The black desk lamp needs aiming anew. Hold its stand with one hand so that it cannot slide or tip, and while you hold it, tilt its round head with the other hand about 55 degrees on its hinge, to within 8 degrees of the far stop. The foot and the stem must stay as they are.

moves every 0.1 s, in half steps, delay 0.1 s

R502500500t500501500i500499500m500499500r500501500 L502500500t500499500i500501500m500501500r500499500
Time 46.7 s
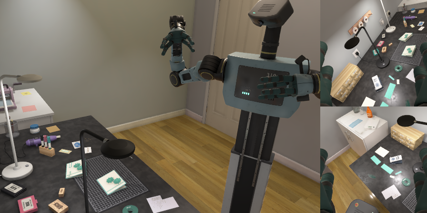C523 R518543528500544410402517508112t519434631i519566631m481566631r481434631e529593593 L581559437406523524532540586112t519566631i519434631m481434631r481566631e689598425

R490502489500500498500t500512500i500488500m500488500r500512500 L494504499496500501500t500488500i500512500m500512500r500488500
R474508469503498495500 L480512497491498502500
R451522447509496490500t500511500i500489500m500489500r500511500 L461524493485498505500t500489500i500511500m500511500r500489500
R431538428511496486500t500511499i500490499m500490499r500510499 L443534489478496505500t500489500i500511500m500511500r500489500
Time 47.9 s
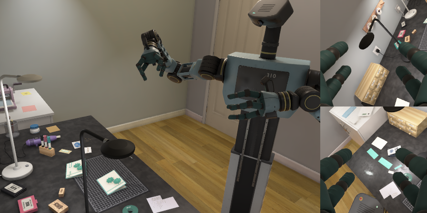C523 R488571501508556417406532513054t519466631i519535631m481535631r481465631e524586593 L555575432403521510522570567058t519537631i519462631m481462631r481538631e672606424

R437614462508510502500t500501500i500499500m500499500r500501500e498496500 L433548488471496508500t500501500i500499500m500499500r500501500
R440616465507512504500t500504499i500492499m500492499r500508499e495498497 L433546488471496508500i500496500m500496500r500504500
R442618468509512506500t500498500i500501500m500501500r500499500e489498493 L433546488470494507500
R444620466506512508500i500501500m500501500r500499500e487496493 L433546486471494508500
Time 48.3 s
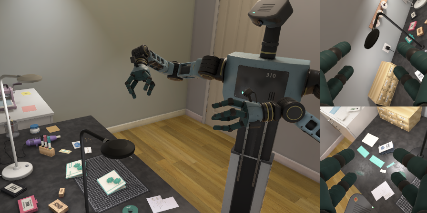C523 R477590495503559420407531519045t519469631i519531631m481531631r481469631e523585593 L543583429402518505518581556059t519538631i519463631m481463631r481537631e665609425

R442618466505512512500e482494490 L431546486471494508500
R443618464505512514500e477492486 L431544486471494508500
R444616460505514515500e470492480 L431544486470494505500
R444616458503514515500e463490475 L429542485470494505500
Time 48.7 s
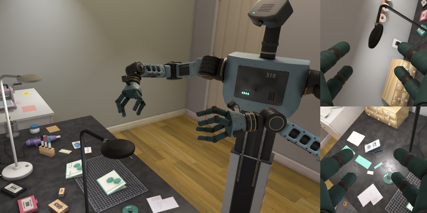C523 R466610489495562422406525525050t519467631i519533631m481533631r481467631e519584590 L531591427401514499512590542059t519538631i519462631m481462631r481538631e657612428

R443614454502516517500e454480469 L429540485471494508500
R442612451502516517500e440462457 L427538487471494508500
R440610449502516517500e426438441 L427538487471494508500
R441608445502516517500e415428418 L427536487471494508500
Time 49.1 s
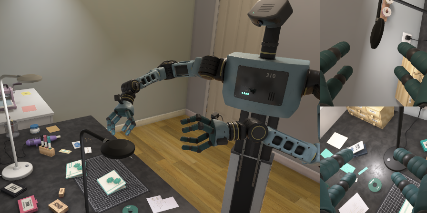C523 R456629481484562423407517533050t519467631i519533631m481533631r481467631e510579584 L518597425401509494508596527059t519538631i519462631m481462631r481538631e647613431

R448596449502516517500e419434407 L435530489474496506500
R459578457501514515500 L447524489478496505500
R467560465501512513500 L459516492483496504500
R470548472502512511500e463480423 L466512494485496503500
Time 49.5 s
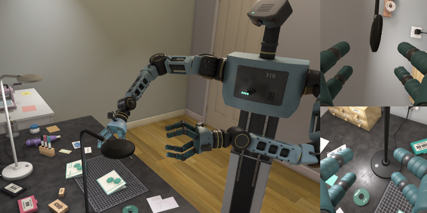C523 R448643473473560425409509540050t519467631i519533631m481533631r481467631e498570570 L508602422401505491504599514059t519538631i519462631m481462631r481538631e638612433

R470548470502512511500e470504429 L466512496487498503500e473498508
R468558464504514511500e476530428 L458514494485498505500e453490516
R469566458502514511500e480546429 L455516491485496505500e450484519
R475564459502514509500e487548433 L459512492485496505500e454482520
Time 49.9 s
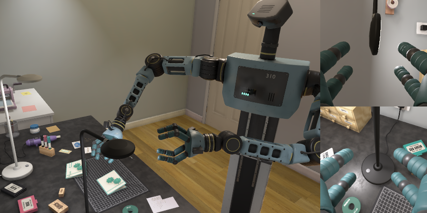C523 R442651467465560428411503546050t519467631i519533631m481533631r481467631e493572559 L501604422401502490501600505059t519538631i519462631m481462631r481538631e632611436

R483550469500510508500e492540449 L470510495e466488514
Re497522470 L486504499494498501500
hold
hold
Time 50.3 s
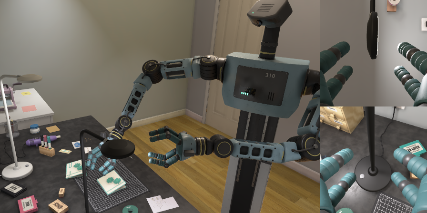C523 R439658463460559430413500550050t519467631i519533631m481533631r481467631e492576553 L496606421401500488500600500059t519538631i519462631m481462631r481538631e627610438

hold
hold
R502498499
hold
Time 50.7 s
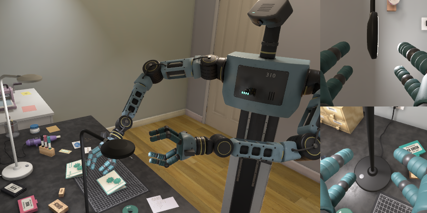C523 R439658464460559430413500550050t519467631i519533631m481533631r481467631e492576553 L496606421401501488501600500059t519538631i519462631m481462631r481538631e627610438

hold
R506494499 L508496502
hold
hold
hold
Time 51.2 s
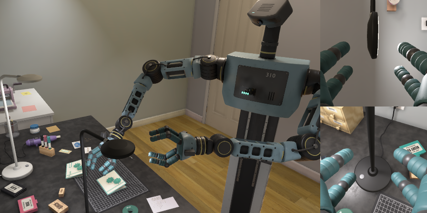C523 R439658463460559430413500550050t519467631i519533631m481533631r481467631e492576553 L497606421401501488500600500059t519538631i519462631m481462631r481538631e628610438

hold
R495508485t500505500i500495500m500495500r500505500 L484498498t500495500i500505500m500505500r500495500
R489520469 L462498495
R482532453t500505500i500495500m500495500r500505500 L442498492t500495500i500505500m500505500r500495500
R479540450t500505500i500495500m500495500r500505500 L434498491t500495500i500505500m500505500r500495500
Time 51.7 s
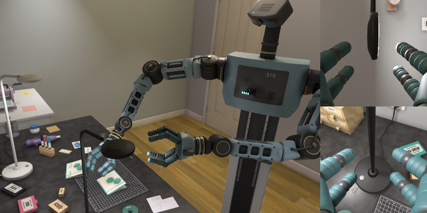C523 R438660460460559430413500549043t519471631i519530631m481530631r481470631e492580548 L493605420401500488500600500052t519534631i519466631m481466631r481534631e622606438

R480536454500502500500t500505500i500495500m500495500r500505500 L440498492t500495500i500505500m500505500r500495500
R485532461t500504500i500495500m500495500r500505500 L452496495500500500500t500495500i500505500m500505500r500495500
R490522473t500504500i500495500m500495500r500505500 L466496496t500495500i500505500m500505500r500495500
R494516480t500504500i500495500m500495500r500505500 L478494497t500495500i500505500m500505500r500495500
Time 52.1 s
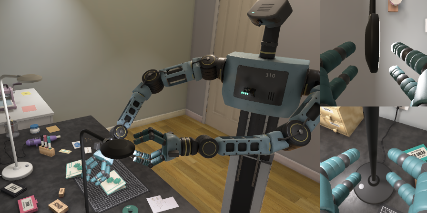C523 R434666452460559430413500550032t519476631i519524631m481524631r481476631e494589541 L482606419401500488500600501041t519528631i519471631m481471631r481529631e612597441

Rt500504500i500495500m500495500r500505500 L490496498t500494500i500505500m500505500r500495500
Rt500504500i500495500m500495500r500505500 L498496500t500494500i500505500m500505500r500495500
R502498499t500504500i500495500m500495500r500505500 Lt500494500i500505500m500505500r500495500
Rt500504500i500495500m500495500r500505500 Lt500494500i500505500m500505500r500495500
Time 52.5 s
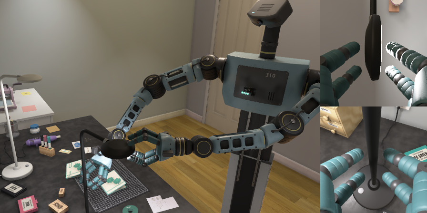C523 R433668451460559430413500550022t519481631i519519631m481519631r481481631e495591539 L480606418401500488500600501029t519521631i519476631m481476631r481524631e609593442

Rt500504500i500495500m500495500r500505500 Lt500494500i500505500m500505500r500495500
Rt500504500i500495500m500495500r500505500 Lt500494500i500505500m500505500r500495500
Rt500504500i500495500m500495500r500505500 Lt500494500i500505500m500505500r500495500
Rt500499500i500495500m500495500r500505500 Lt500500499i500505500m500505500r500495500
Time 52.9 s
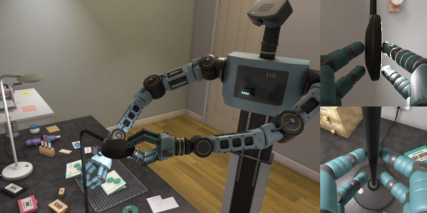C523 R433668450460559430413500550012t519485631i519513631m481513631r481487631e495592539 L480606418401500488500600501017t519515632i519482631m481482631r481518631e609593442

Rt500499500i500499500m500495500r500505500 Li500505500m500505500r500495500
Rm500495500r500505500 Li500505500m500505500r500495500
Rm500495500r500505500 Lt500499500i500501500m500501500r500499500
Rt500505498i500491496m500493497r500507497 Lt500489496i500514494m500514494r500484493
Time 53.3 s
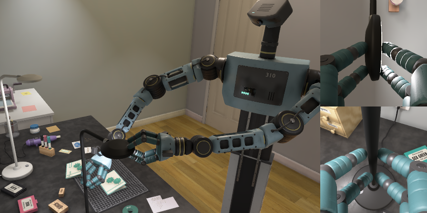C523 R433668451460559430413500550012t519484631i519512632m481508631r481492631e495592539 L480605418401500488500600501014t519516631i519486632m481486632r481515632e609593442

R506494501t500515494i500476488m500480488r500520488 L507498504t500479491i500527485m500527485r500471484
Rt500523488i500465477m500469477r500531477 Lt500474486i500536476m500536476r500463475
Rt500524487i500464475m500467475r500533475 L509496504t500476487i500534477
Ri500464475 Lm500534477
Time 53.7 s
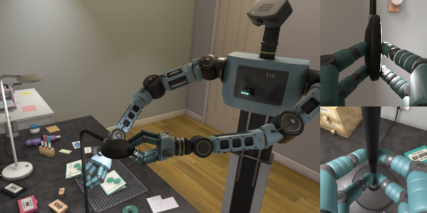C523 R433668450460559430413500550007t519487630i519510631m481505630r481495630e495591539 L480606418401500488500600500009t519513630i519488630m481488630r481513631e609594442

hold
L507496504
hold
R506494501 L507496504506500501500
R506496501 L507496504512500501500
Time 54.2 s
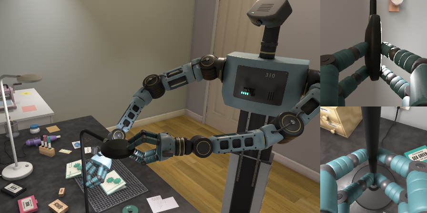C523 R433668450460559430413500550006t519487630i519510631m481505630r481495630e495591539 L480606418401500488500600501008t519513630i519488630m481488630r481513631e609594442

R506498501 L507494504522500501500
L507494504534500502500
L507492504543500500500i500531480r500466477
L507488504548500499500
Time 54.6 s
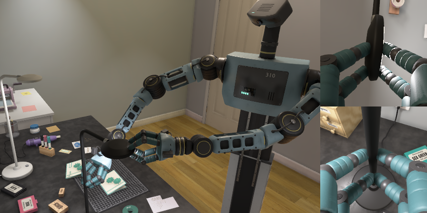C523 R433668450459559430413500550006t519487630i519510631m481505630r481495630e495592539 L480605418401501488499599516008t518515630i519491629m481487631r481511630e609593441

L505486503550498497500i500529481m500536476r500468478
L506482501551496494500
L504480501549494491500
L502478499550492489500i500528482m500538475r500471480
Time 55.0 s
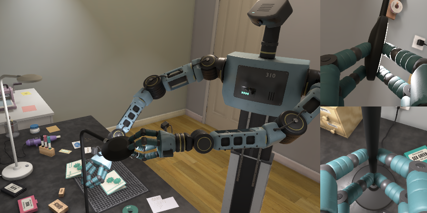C523 R433668450459559430413500550006t519487630i519510631m481505630r481495630e495592539 L480603418401508488503591541007t518515630i519491629m481485631r481509629e610592439

L500478498548490489500
L500478498548488489500
L499480496545486490500
L499480496539486491500m500539473r500472482
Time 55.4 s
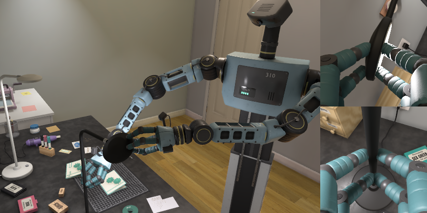C523 R433668450459559430414500550006t519487630i519510631m481505630r481495630e495592539 L479601418403519487506577563007t518515630i519491629m481485631r481508629e609590440

L501484496533486491500
L503484497527488492500
L505486497519490496500
Lr500474483
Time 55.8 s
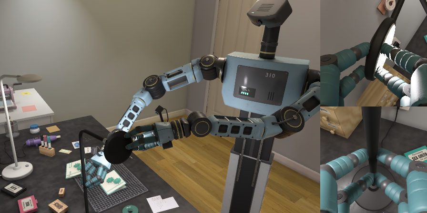C523 R433668450459559430414500550006t519487630i519510631m481505630r481495630e495592539 L479600417405527485507566575007t518514630i519491630m481484632r481508629e607588441

Lm500540472
R509498504
hold
hold
hold
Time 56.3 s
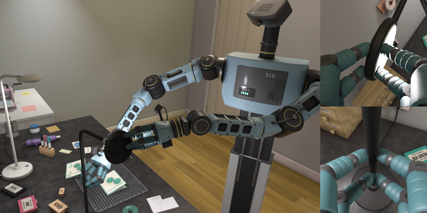C523 R433668450459559430414500550006t519487630i519510631m481505630r481495630e495592539 L478600417405527485507565576007t518514630i519491630m481484632r481508629e607588441

Rt500518492i500471483m500474483r500525483 L504494499t501481492i500523487m500533481r500480489
Rt500506497i500489495m500491495r500509495 Lt500493498i500508497m500512496r500493497
Rt500499500i500501500m500501500r500499500 Lt500501500i500499500m500499500r500501500
Rt500497500i500503500m500503500r500497500 Lt500503500i500497500m500497500r500503500
Rt500495500i500504500m500505500r500495500 Lt500504500i500495500m500495500r500505500
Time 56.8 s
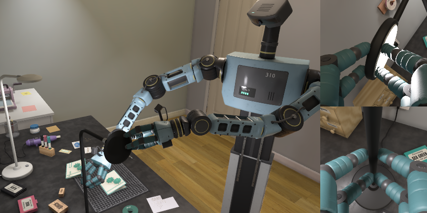C523 R433668451459559430413500550011t519486630i519513631m481507630r481493630e495592539 L478599417405526484505565576012t517517630i519489630m481482632r481509629e607588441

Rt500481500i500518499m500520500r500480500 Lt501517500i500479500m500483498r500522501
Rt500482501i500519500m500522501r500478501 L506500501t501521501i500479501m500483499r500523502
Rt500489501i500515500 Lt501513500m500488499
Ri500507500m500510500r500490500 Lt500504500i500491500
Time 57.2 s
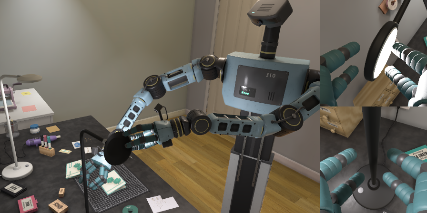C523 R433668451460559430413500550046t519468631i519530631m481527631r481472631e495592539 L478599417405526484505564576050t518535631i519469631m481466631r481531631e606588442

Ri500502500m500505500 Lt500499500
Lr500502500
R506494501
L507498504
R507490506 L513496505e507500489
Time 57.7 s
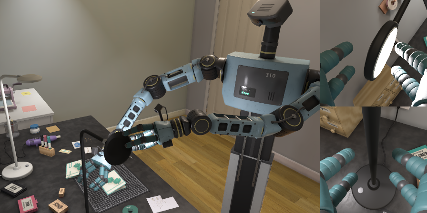C523 R433668451460559430413500550046t519469631i519531631m481531631r481469631e495591539 L478599417405526484505564576052t518534631i519466631m481466631r481533631e606588442

R512484511 L521494505e517510481
R517474523 L537488507e531524472
R523464534 L553484511e544540471
R530456548 L569478514
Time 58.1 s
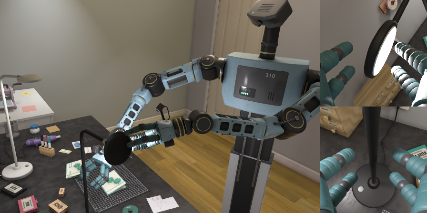C523 R435665454459559430413500550046t519469631i519531631m481531631r481469631e493586542 L483598417405527484505564576052t518534631i519466631m481466631r481534631e611592438

R534452555 L576478516
R535454553 L574478516
R532460549 L567482514
R525468535 L551486510
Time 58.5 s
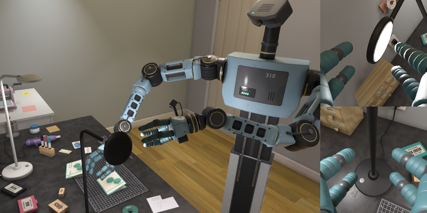C523 R439659461459559430414500550046t519469631i519531631m481531631r481469631e492576551 L493595419405526483505564576052t518534631i519466631m481466631r481534631e621599433

R519476525 L537490507
R511486515 L522492503
hold
hold
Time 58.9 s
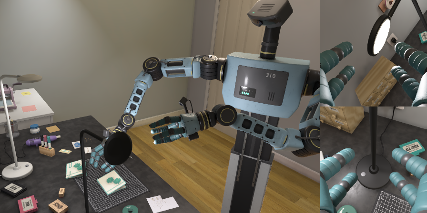C523 R442656466459559430414500550046t519469631i519531631m481531631r481469631e492573555 L499593420405526484505564576052t518534631i519466631m481466631r481534631e625601431

hold
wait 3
L502500500
hold
hold
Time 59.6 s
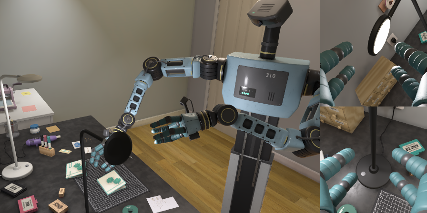C523 R442656466460559430413500550046t519469631i519531631m481531631r481469631e493573555 L499593420405526484505564576052t518534631i519466631m481466631r481534631e625601431

hold
hold
hold
hold
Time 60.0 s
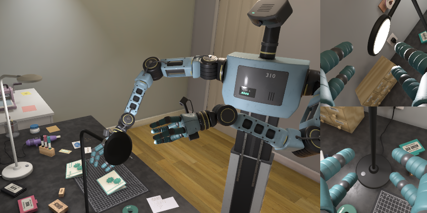C523 R442656466460559430413500550046t519469631i519531631m481531631r481469631e492573555 L498593420405526484505564576052t518534631i519466631m481466631r481534631e625601431

hold
hold
hold
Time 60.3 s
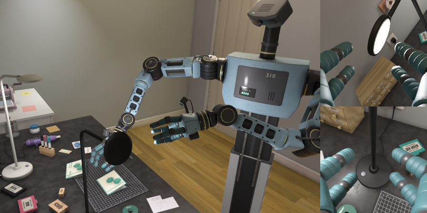C523 R442656466460559430413500550046t519469631i519531631m481531631r481469631e492573555 L498593420405526484505564576052t518534631i519466631m481466631r481534631e625601431

hold
hold
L504498501
done
